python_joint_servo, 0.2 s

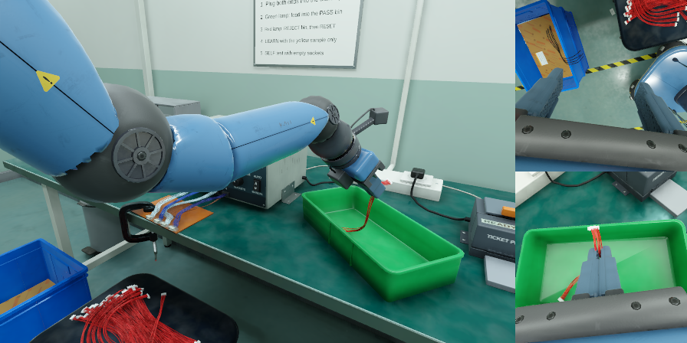R joints 54 32 60 -21 -49 -150, 442 -813 925, 18 -71 -68, -97 -25 0, 4. L joints -26 39 77 0 -109 135, 608 -39 1012, 11 -5 -99, -94 -33 -9, 94. Torso joints 725. Camera -52 -463 1171, 91 -20 -35, -22 -98 0
right.servo_j([0.940, 0.567, 1.040, -0.364, -0.857, -2.627])
right.gripper.move(0.004)
left.servo_j([-0.448, 0.677, 1.342, 0.002, -1.896, 2.353])
left.gripper.move(0.094)
torso.move(0.725)

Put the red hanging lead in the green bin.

right.servo_j([0.998, 0.554, 1.002, -0.271, -0.885, -2.718])
right.gripper.move(0.000)
left.servo_j([-0.449, 0.678, 1.340, 0.002, -1.895, 2.353])
